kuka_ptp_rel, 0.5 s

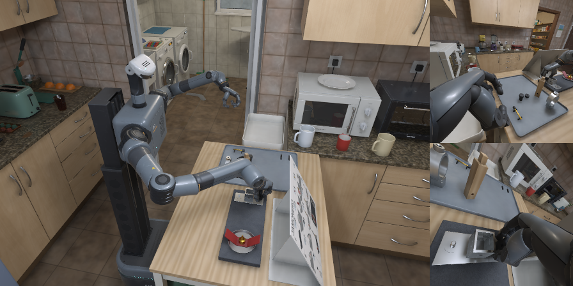R joints 60 67 -59 95 98 -53 -22, 636 -203 56, -1 0 -100, 55 83 -1, 23, tips 15 26 124, 25 66 125, 6 66 125, -13 41 66. L joints -17 69 37 124 112 -64 20, 464 325 222, -1 -66 -75, -98 17 -13, 12, tips 17 -26 108, 26 -66 109, 6 -44 74, -13 -40 66. Torso joints 660. Base. Camera 551 -1178 1005, -10 82 -56, 99 12 0

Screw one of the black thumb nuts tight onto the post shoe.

R: PTP_REL {A1 -0.30, A2 0.23, A3 -0.06, A4 0.60, A5 -0.92, A6 0.82, A7 1.45}
R: GRIP(32.1)
R: SET_thumb({thumb_x 0.8, thumb_y -3.7, thumb_z 0.2})
R: SET_index({index_x 0.2, index_y 4.8, index_z -0.5})
R: SET_middle({middle_x 0.0, middle_y 2.9, middle_z 0.4})
L: PTP_REL {A1 0.01, A2 -0.03, A3 -0.01, A4 -0.10, A5 0.04, A6 -0.04, A7 -0.10}
L: GRIP(12.3)
